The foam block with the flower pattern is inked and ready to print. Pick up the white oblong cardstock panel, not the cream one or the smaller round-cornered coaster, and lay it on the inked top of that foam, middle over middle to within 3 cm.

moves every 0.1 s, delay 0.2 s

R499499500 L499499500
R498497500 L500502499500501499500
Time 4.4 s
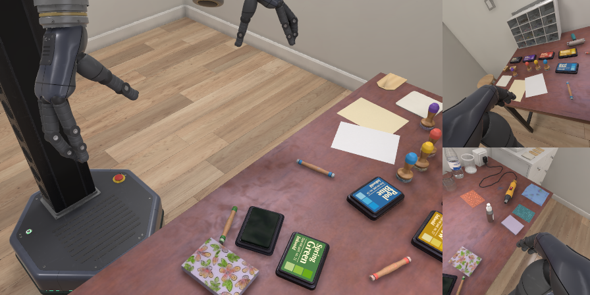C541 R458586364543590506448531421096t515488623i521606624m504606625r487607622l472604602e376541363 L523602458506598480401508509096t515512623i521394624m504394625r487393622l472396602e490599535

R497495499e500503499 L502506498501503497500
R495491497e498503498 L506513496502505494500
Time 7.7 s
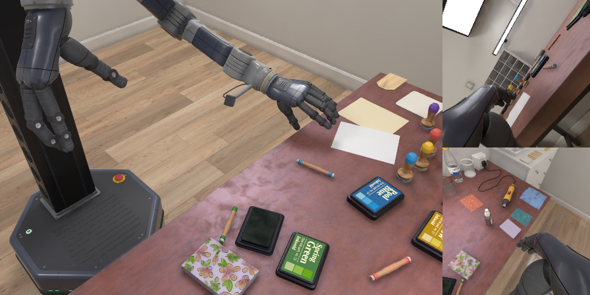C541 R455580362543590506447531421096t515488623i521606624m504606625r487607622l472604602e374542362 L553650443562575478453559566096t515514622i521393624m504393625r487393621l472396602e465624537

Lt501517487i500484488m500482486r500482487l498483485
Lt500510491i500490490l499487488
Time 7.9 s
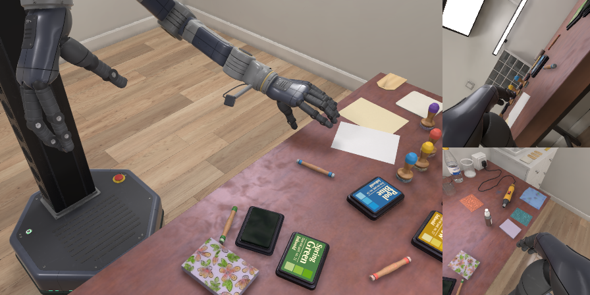C541 R455580362543590506447531421096t515488623i521606624m504606625r487607622l472604602e374542362 L553650443562575478453559566096t515527616i521380617m504383619r487385616l471390599e465624537

Lm500493495r500493494
Lt499501498i500498497r500495496l499496495
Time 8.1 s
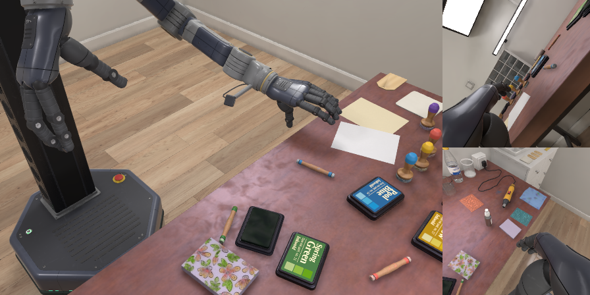C541 R455580362543590506447531421096t515488623i521606624m504606625r487607622l472604602e374542362 L553650443562575478453559566096t516536608i521373610m504372610r487374608l470380589e465624537

Lt500500499l499497496
hold
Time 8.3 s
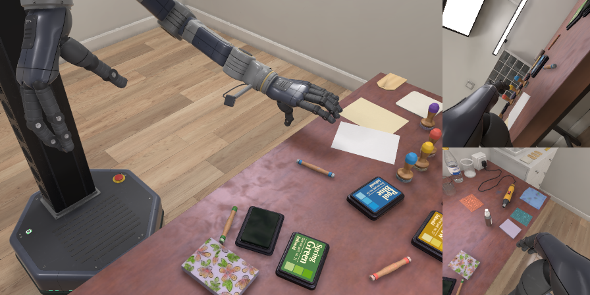C541 R455580362543590506447531421096t515488623i521606624m504606625r487607622l472604602e374542362 L553650443562575478453559566096t515536607i521371608m504370609r487371606l470378587e465624537

Le494508494
Le488513489
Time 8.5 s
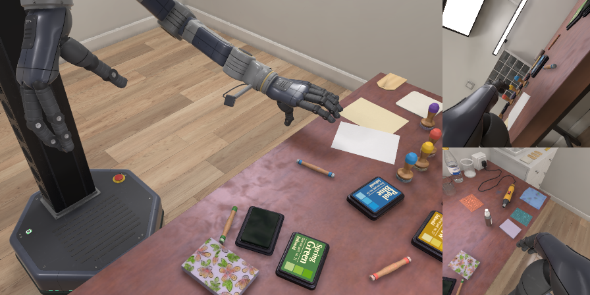C541 R455580362543590506447531421096t515488623i521606624m504606625r487607622l472604602e374542362 L553650443562575478453559566096t515536606i521371607m504370608r487369605l470377586e465624537

Le488513488
Le489512488
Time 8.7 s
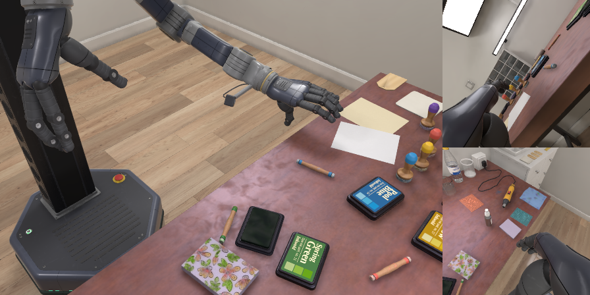C541 R455580362543590506447531421096t515488623i521606624m504606625r487607622l472604602e374542362 L553650443562575478453559566096t515536606i521371607m504370608r487369604l470377586e463627535

Le489512488
Le489511487
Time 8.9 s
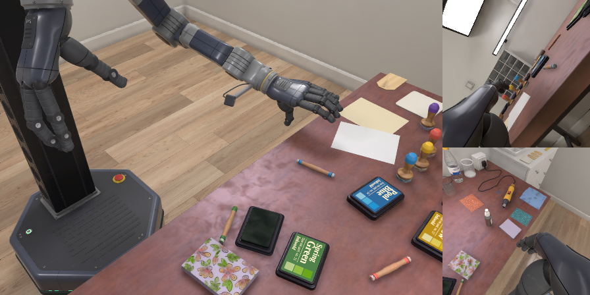C541 R455580362543590506447531421096t515488623i521606624m504606625r487607622l472604602e374542362 L553650443562575478453559566096t515536606i521371607m504370608r487369604l470377586e460629533

Le489510486
Le489509486
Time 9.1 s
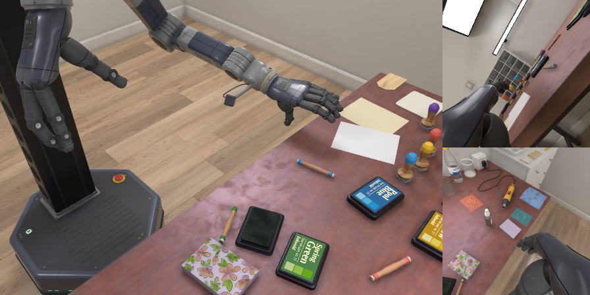C541 R455580362543590506447531421096t515488623i521606624m504606625r487607622l472604602e374542362 L553650443562575478453559566096t515536606i521371607m504370608r487369604l470377586e459631532

Le490509486
Le490509485
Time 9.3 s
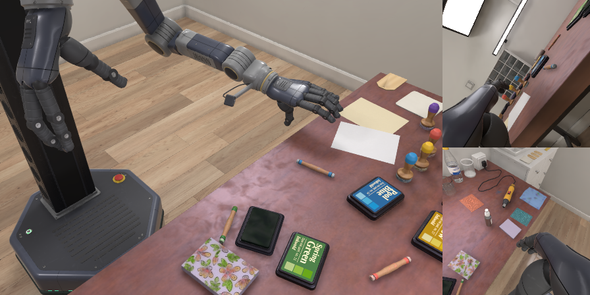C541 R455579362543590506447531421096t515488623i521606624m504606625r487607622l472604602e374542362 L553650443562575478453559566096t515536606i521371607m504370608r487369604l470377586e455634528

Le490508484
Le490508484
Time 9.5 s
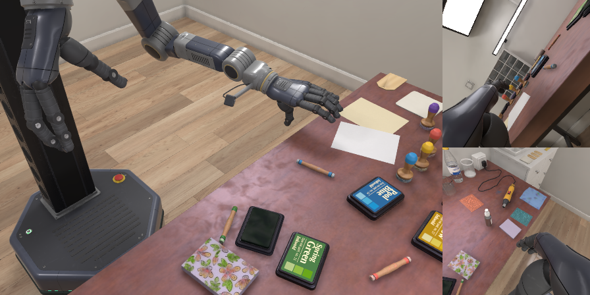C541 R455580362543590506447531421096t515488623i521606624m504606625r487607622l472604602e374542362 L553650443562575478453559566096t515536606i521371607m504370608r487369604l470377586e454635526

Le490507483
Le491506483
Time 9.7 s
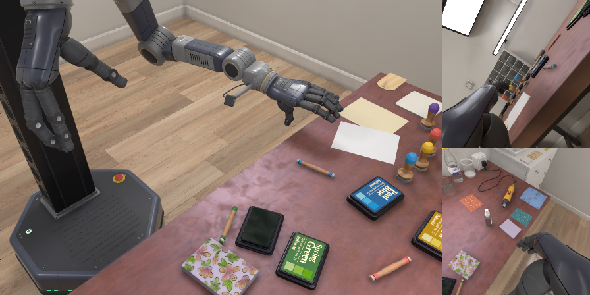C541 R455579362543590506447531421096t515488623i521606624m504606625r487607622l472604602e374542362 L553650443562575478453559566096t515536606i521371607m504370608r487369604l470377586e451637523

Le491505483
Le492505484
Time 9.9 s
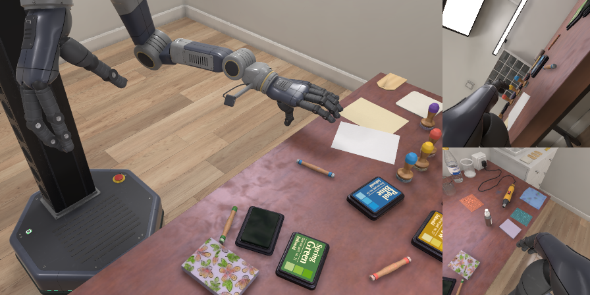C541 R455579362543590506447531421096t515488623i521606624m504606625r487607622l472604602e374542362 L553650443562575478453559566096t515536606i521371607m504370608r487369604l470377586e448639518

L500501500501499501500e496503486
L504506498503498503500e505500490
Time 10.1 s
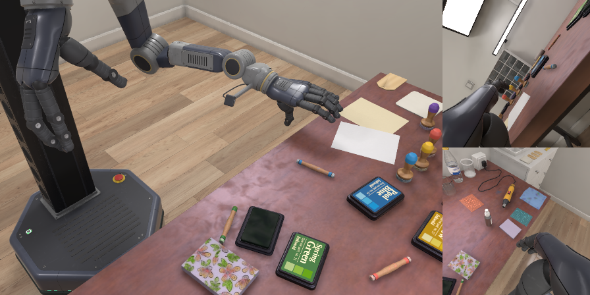C541 R455579362543590506447531421096t515488623i521606624m504606625r487607622l472604602e374542362 L553650443562575478453559566096t515536606i521371607m504370608r487369604l470377586e447639516

L507512496505498505500
L508514496506497506500
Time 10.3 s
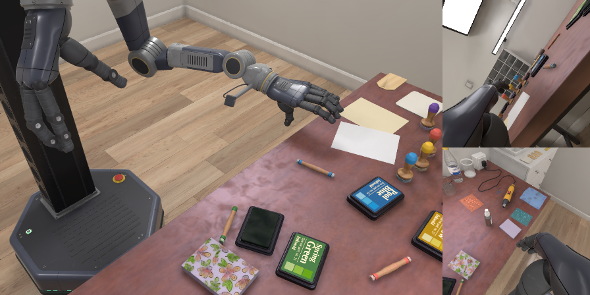C541 R455579362543590506447531421096t515488623i521606624m504606625r487607622l472604602e374542362 L554651443561577480450556566096t515536606i521371607m504370608r487369604l470377586e446640512

L507513496505497506500
L506511495
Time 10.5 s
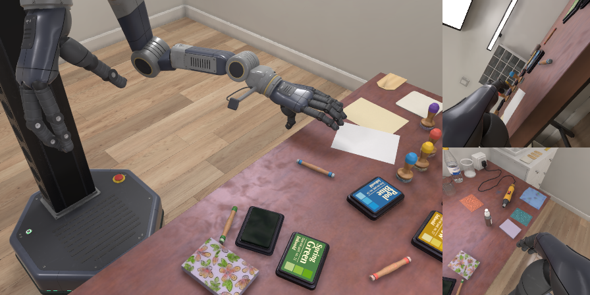C541 R455580362543590506447531421096t515488623i521606624m504606625r487607622l472604602e374542362 L556655442557581485447551568096t515536606i521371607m504370608r487369604l470377586e450639510

L506511495
L506512495
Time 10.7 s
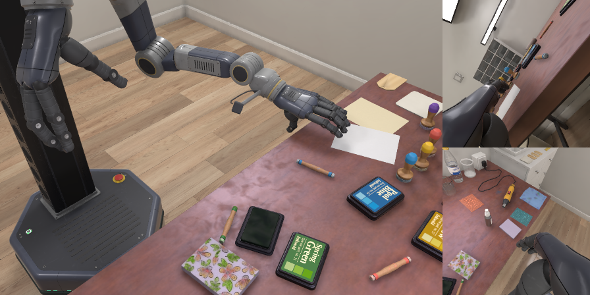C541 R455580362543590506447531421096t515488623i521606624m504606625r487607622l472604602e374542362 L557658441555583488444547568096t515536606i521371607m504370608r487369604l470377586e452639509

L504512495
L498509495
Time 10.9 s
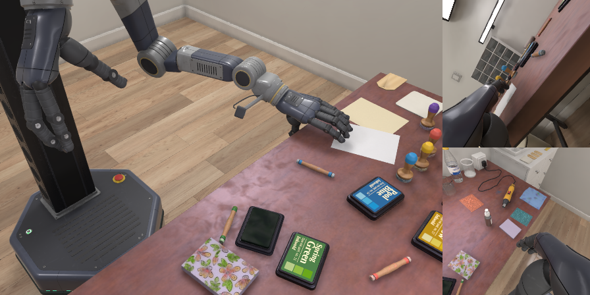C541 R455580362543590506447531421096t515488623i521606624m504606625r487607622l472604602e374542362 L558660440555582488444547568096t515536606i521371607m504370608r487369604l470377586e453638509

L491505494499500501500
L480503491495501504500
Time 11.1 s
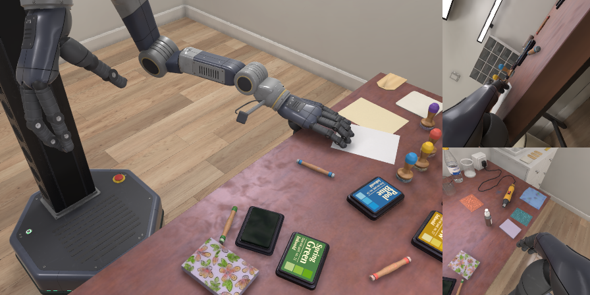C541 R455580362543590506447531421096t515488623i521606624m504606625r487607622l472604602e374542362 L559663438555582487444548568096t515536606i521370606m504370608r487369604l470377586e454638509

L473503492491501507500
L472504501489500509500i502502502
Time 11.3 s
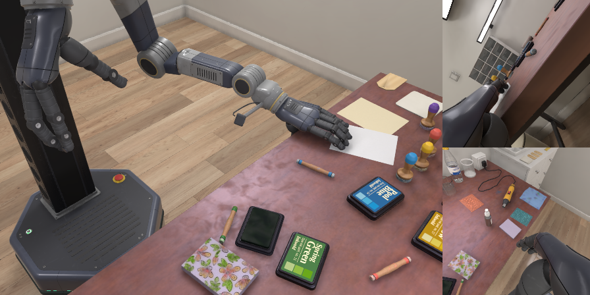C541 R455579362543590506447531421096t515488623i521606624m504606625r487607622l472604602e374542362 L556663437554583486444548567096t515536606i520369605m504370608r487369604l470377586e453639508

L473506509488500508500i502503503
L475506514487501507500
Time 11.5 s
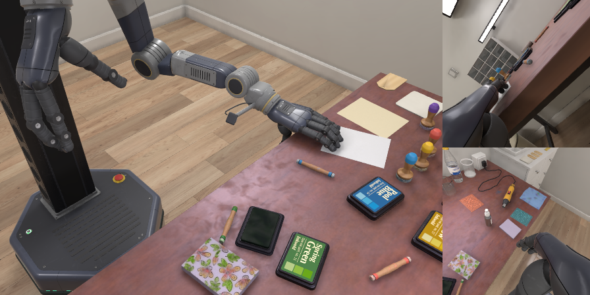C541 R455580362543590506447531421096t515488623i521606624m504606625r487607622l472604602e374542362 L549664436548585477440551562096t515536606i520368605m504368608r487369604l470377586e446640509

L477506516488501505500i501504504m500503501
L479506518493501501500i501505504
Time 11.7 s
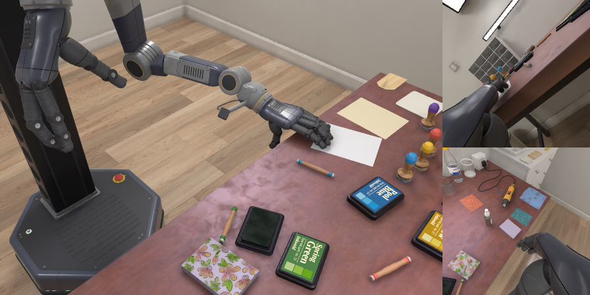C541 R455579362543590506447531421096t515488623i521606624m504606625r487607622l472604602e374542362 L543665438544584468438554557096t515536606i521368605m504367607r487369604l470377586e439642510

L481505518496501498500m499504502
L481505519497500497500i501506503m499505502
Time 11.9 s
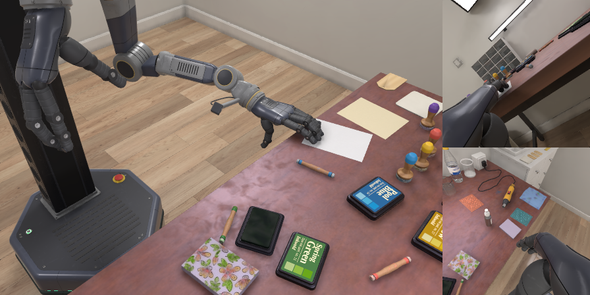C541 R455579362543590506447531421096t515488623i521606624m504606625r487607622l472604602e374542362 L539665442544582463438557554096t515536606i521368606m505367607r487369604l470377586e431642508

L484501517498500497500i501506503
L491493510m499505502
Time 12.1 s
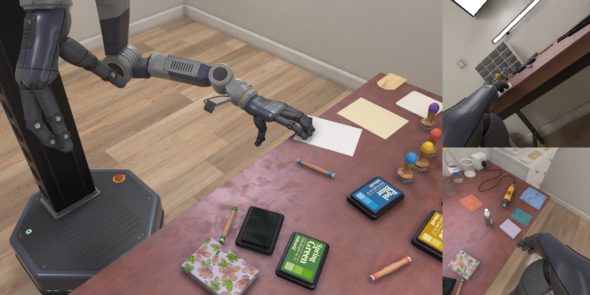C541 R455580362543590506447531421096t515488623i521606624m504606625r487607622l472604602e374542362 L535666445546579460440561552096t515536606i521369606m505368607r487369604l470377586e424642504

L498486504499500499500i500504503m499503502
L501483501496500496500i499500500m500499500
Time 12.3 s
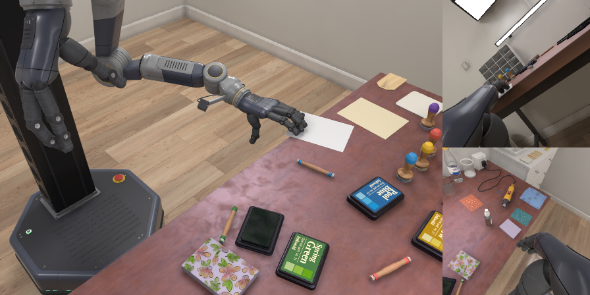C541 R455580362543590506447531421096t515488623i521606624m504606625r487607622l472604602e374542362 L533664447547578460441562552096t515536606i522373608m504372608r487369604l470377586e420642502

L501484497493500492500i499497498
L501486492491500489500m500498499
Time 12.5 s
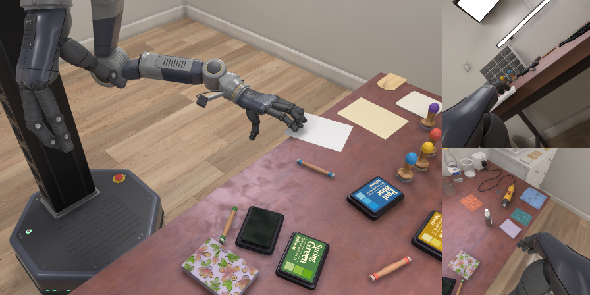C541 R455580362543590506447531421096t515488623i521606624m504606625r487607622l472604602e374542362 L533661447549576457442565550096t515536606i522374609m503372609r487369604l470377586e420642501

L501490491492500490500i500497499
L500495495495500495500
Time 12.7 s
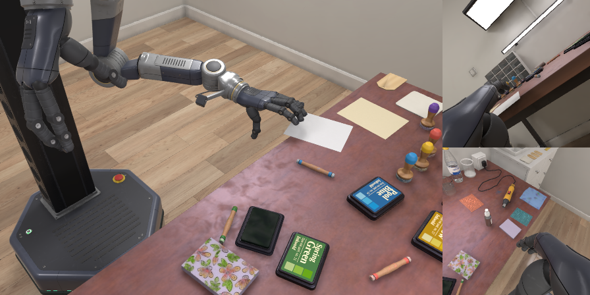C541 R455580362543590506447531421096t515488623i521606624m504606625r487607622l472604602e374542362 L534657446555569453448572545096t515536606i521372608m504371608r487369604l470377586e419642501

L500498499
hold
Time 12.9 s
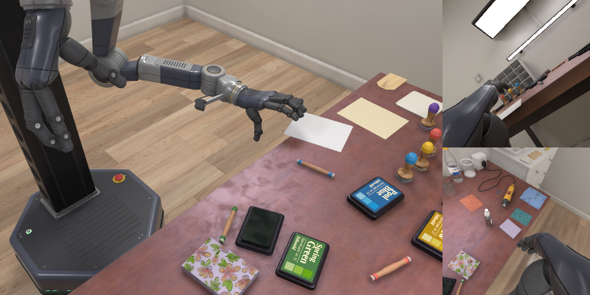C541 R455580362543590506447531421096t515488623i521606624m504606625r487607622l472604602e374542362 L534656444558564450451576542096t515536606i521370607m504370608r487369604l470377586e419642501

hold
Li500501500
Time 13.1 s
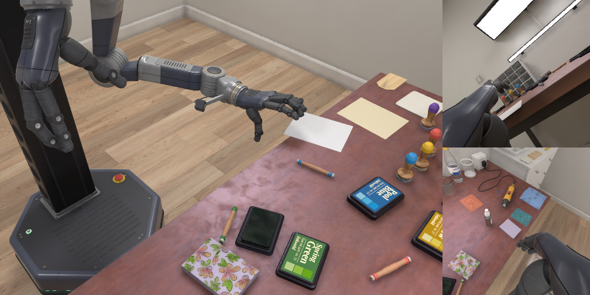C541 R455580362543590506447531421096t515488623i521606624m504606625r487607622l472604602e374542362 L534656444558564450451577542096t515536606i521370607m504370608r487369604l470377586e419642501

Lt500496504i500505505m500502503r500501501
Lt500489510i500512510m500507507r500506505l500501501
Lt499482514i500520514m500517513r500514511l501507507
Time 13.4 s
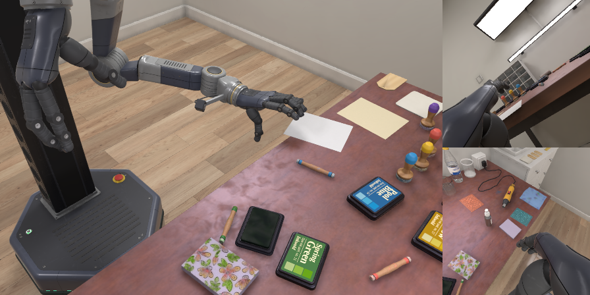C541 R455580362543590506447531421096t515488623i521606624m504606625r487607622l472604602e374542362 L534656444558564450451577542096t515536607i521371609m504370609r487369605l470377585e419642501

Lt499481512i500519511m500519513r500516512l501510510
Lt503487507i500512507r500517511l501511510
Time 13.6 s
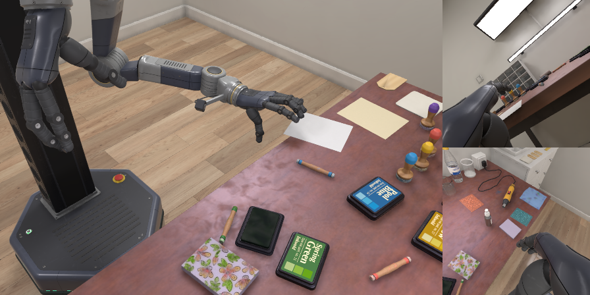C541 R455580362543590506447531421096t515488623i521606624m504606625r487607622l472604602e374542362 L534656444558564450451577542096t515526616i521382617m504378616r487375610l470380590e419642501

Lt501493503i500506503m500508505l500508506
Li500502501r500507504l501507505
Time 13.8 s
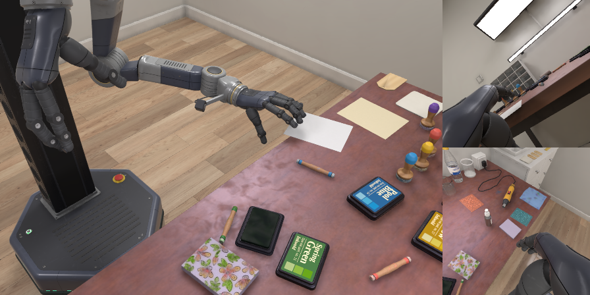C541 R455580362543590506447531421096t515488623i521606624m504606625r487607622l472604602e374542362 L534656444558564450451577542096t515515622i521392623m504390623r487386618l471388597e419642501

hold
L501499501499500499500t499493501i500511501m500508500r500509501l500506503
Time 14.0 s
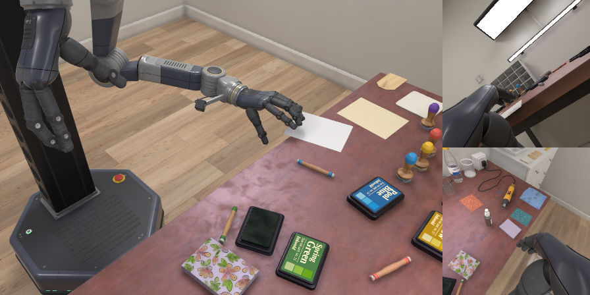C541 R455580362543590506447531421096t515488623i521606624m504606625r487607622l472604602e374542362 L534656444558564450451577542096t516513623i521394624m504393625r487392621l472395602e419642501

L505497503497501496500t499488501i500516501m500513499r500512500l500509505
L509495505496502494500t500486501i500514501m500511500r500511500
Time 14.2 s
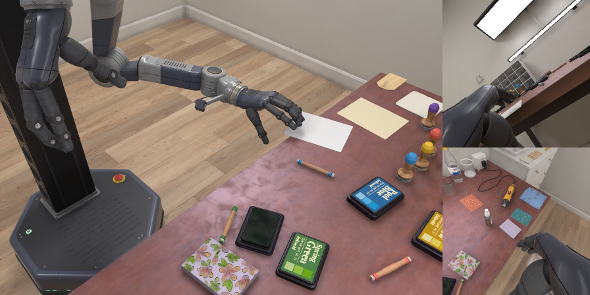C541 R455580362543590506447531421096t515488623i521606624m504606625r487607622l472604602e374542362 L534656444558564449452577542096t515511623i521398625m504395626r487395622l472397603e419642501

L510494505495502494500t500487500i500512500m500512500r500511500l500505503
L510494505494502494500t500487500i500512500m500512500r500512500l501509503
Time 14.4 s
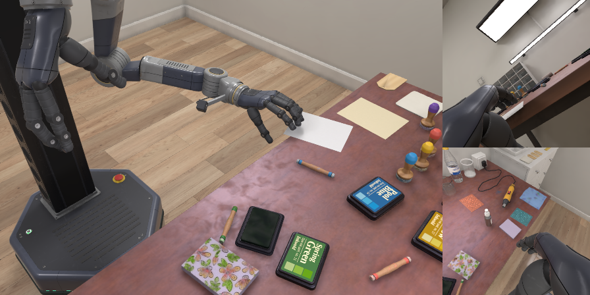C541 R455580362543590506447531421096t515488623i521606624m504606625r487607622l472604602e374542362 L536655445560560447456580540079t515501624i521409625m504404625r487404622l472403606e422642502

L510493505494502494500t500488500i500511500m500512500r500511500l501511502
L510493505495502494500t500488500i500512500m500512500r500511500l500513501
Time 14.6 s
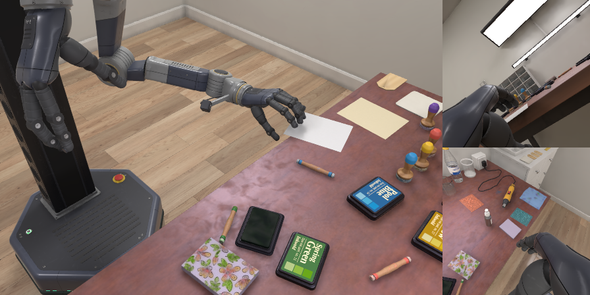C541 R455580362543590506447531421096t515488623i521606624m504606625r487607622l472604602e374542362 L538654445561556444459583538068t515495624i521415626m504410625r488409622l472406607e423642503

L510494505495502494500t500489500i500512500m500512500r500512500
L509495505495502495500t500491500i500512500m500512500r500512500l500510499
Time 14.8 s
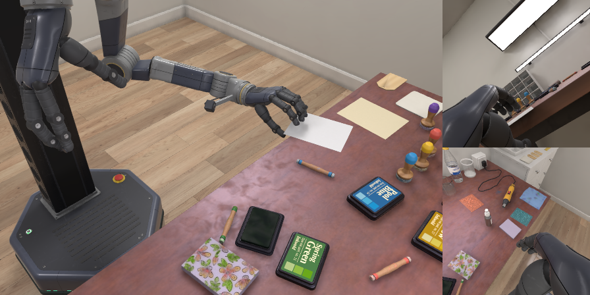C541 R455580362543590506447531421096t515488623i521606624m504606625r487607622l472604602e374542362 L541652446563549440464587534049t515486624i521424626m504419625r488418622l473417610e428642506

L507495504495501496500t500491500i500506500m500512500r500512500l500511500
L505496503497501497500t500491500i500505500m500505500r500506500l500511500
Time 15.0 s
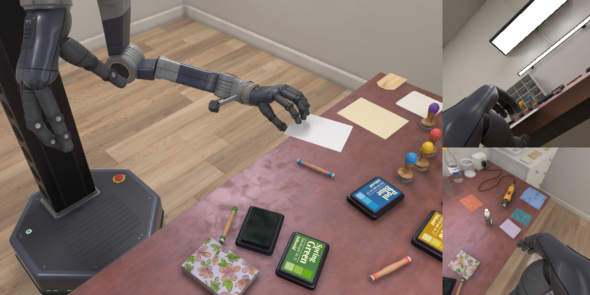C541 R455580362543590506447531421096t515488623i521606624m504606625r487607622l472604602e374542362 L544651447564545437468590531035t515479624i521432626m504427625r488427622l473423609e431642508

L502498502499500498500t500497500m500505500r500506500l500505500
L500499501t500497500m500503500l500504500
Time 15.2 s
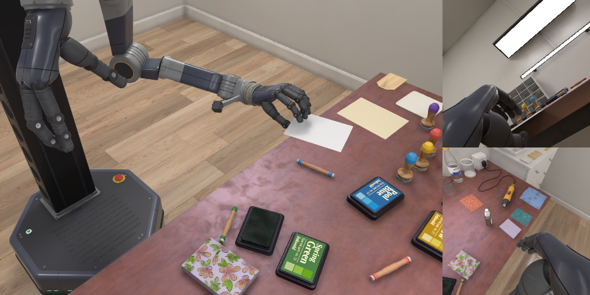C541 R455580362543590506447531421096t515488623i521606624m504606625r487607622l472604602e374542362 L545650448564541436471591529025t515474624i521435626m504433625r488433622l472431609e433642509

Li500502500m500501500l500502500
Lt501492498i500504499m500502499
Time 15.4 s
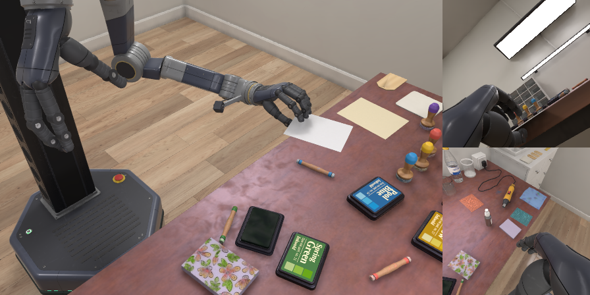C541 R455580362543590506447531421096t515488623i521606624m504606625r487607622l472604602e374542362 L545650448565541436471591529022t515473624i521437626m504435625r488435622l472433609e433642509

Lt500495500i500506500m500505500r500506500l500505500
Li500505500l500505500
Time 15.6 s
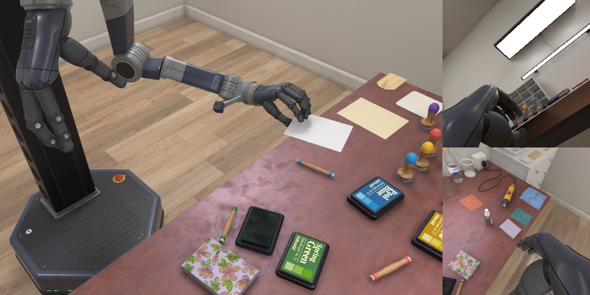C541 R455580362543590506447531421096t515488623i521606624m504606625r487607622l472604602e374542362 L545650448565541436471591529018t515470624i521438625m504436625r488436622l472434609e433642509

Lt499498501i500504500m500504500r500506500l500505500
Lt500496500i500506500m500505500r500506500l500505500
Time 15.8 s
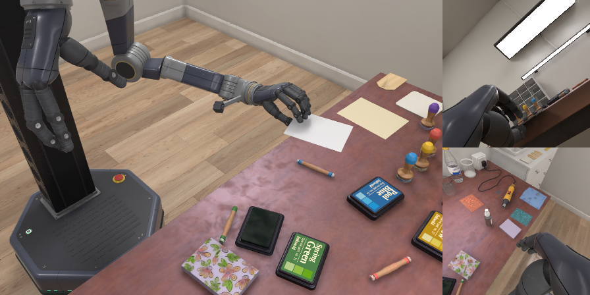C541 R455580362543590506447531421096t515488623i521606624m504606625r487607622l472604602e374542362 L545650448565541436471591529012t515467624i521441625m504439625r487439622l472437609e433642509

Lt500495500m500505500r500506500l500505500
Lt500495500i500506500m500505500r500506499l500505500
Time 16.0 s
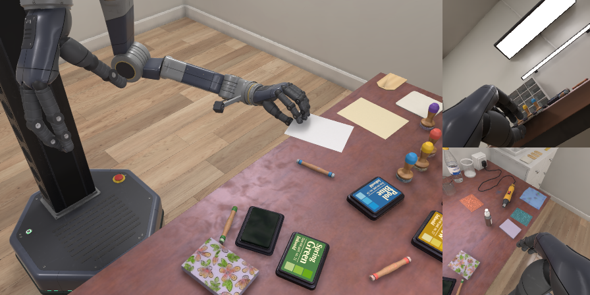C541 R455580362543590506447531421096t515488623i521606624m504606625r487607622l472604602e374542362 L545650448565541436471591529007t515466624i521445626m504442625r487444622l472441609e433642509

Lt500495500i500506499m500505500r500506499l500505500
Lt500495500i500506498m500505500r500506500l500505500
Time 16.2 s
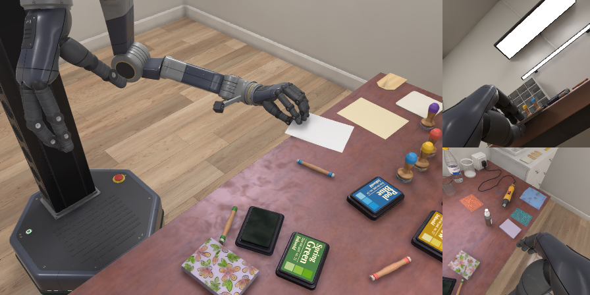C541 R455580362543590506447531421096t515488623i521606624m504606625r487607622l472604602e374542362 L545650448565541436471591529001t515463625i521447626m504445625r487448622l472444609e433642509

Lt500493500m500505500r500504500l501506500
Lt500494499i499503499
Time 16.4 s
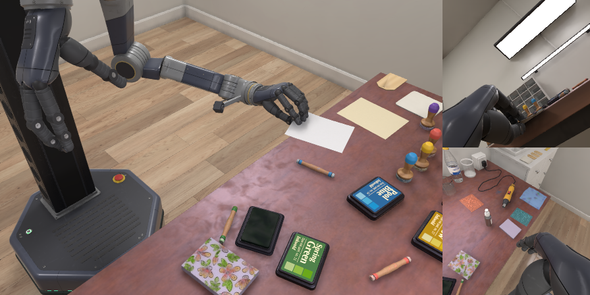C541 R455580362543590506447531421096t515488623i521606624m504606625r487607622l472604602e374542362 L545650448565541436471591529000t515463625i522448626m504448626r487451622l472447609e433642509

Lt501490497i499506498m500502499
Lt501489496i499508497
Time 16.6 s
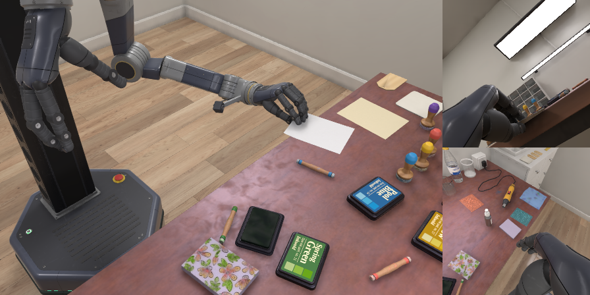C541 R455580362543590506447531421096t515488623i521606624m504606625r487607622l472604602e374542362 L545650448565541436471591529000t515462626i522448626m504450626r487452622l472451610e433642509

L499497500
L499492500
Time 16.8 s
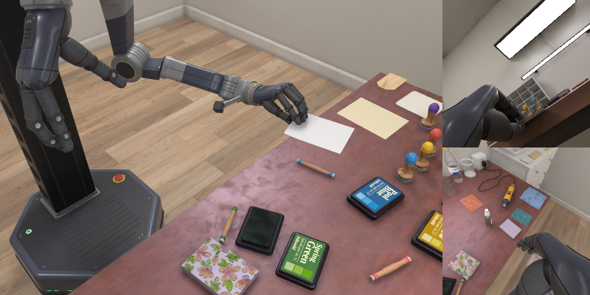C541 R455580362543590506447531421096t515488623i521606624m504606625r487607622l472604602e374542362 L545650448565541436471591529000t515462626i521449626m504450626r487453622l473451609e433642509

L500486500e501500504
L501477499
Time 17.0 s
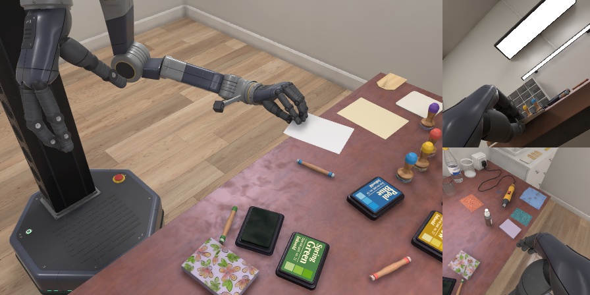C541 R455580362543590506447531421096t515488623i521606624m504606625r487607622l472604602e374542362 L545649448565541436471591529000t515462626i521449626m504450625r487453622l473451609e433642509

L502470498500500502500
L502467494501500505500
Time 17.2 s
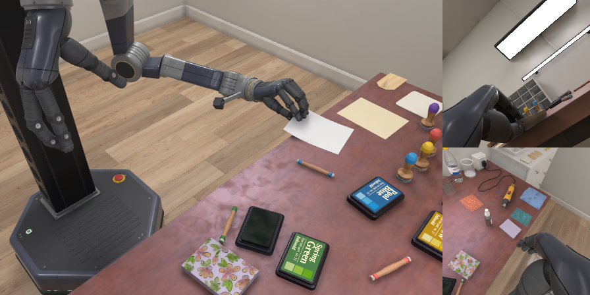C541 R455580362543590506447531421096t515488623i521606624m504606625r487607622l472604602e374542362 L546644448565541436471591529000t515462625i521450626m504450625r487453622l473451609e433642510

L503468493501499508500
L504473493502499509500e515497517
